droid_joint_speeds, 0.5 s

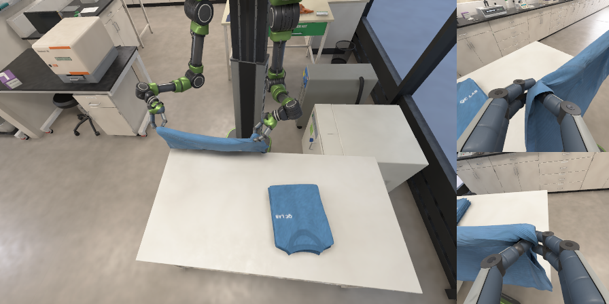R joints 33 12 98 69 -109 42, 596 -327 1103, 73 32 -60, 37 -93 -5, 0, tips 0 -9 145, 12 5 147, -12 4 146. L joints 27 -6 117 67 -109 30, 510 219 1103, 77 -41 -49, -53 -84 -13, 0, tips 0 4 145, 12 -4 147, -12 -2 147. Torso joints 764. Base. Camera 1155 370 1960, -50 -25 -83, -34 94 -8

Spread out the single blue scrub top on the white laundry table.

[0.00, -0.01, 0.01, 0.00, 0.00, 0.00, 1.00, 0.000, 0.000, 0.000, 0.000, 0.000, 0.000, 0.000, 0.000, 0.000, 0.00, -0.01, 0.01, 0.00, 0.00, 0.00, 1.00, 0.000, 0.000, 0.000, 0.000, 0.000, 0.000, 0.000, 0.000, 0.000, 0.000, 0.174, 0.000, 0.000]
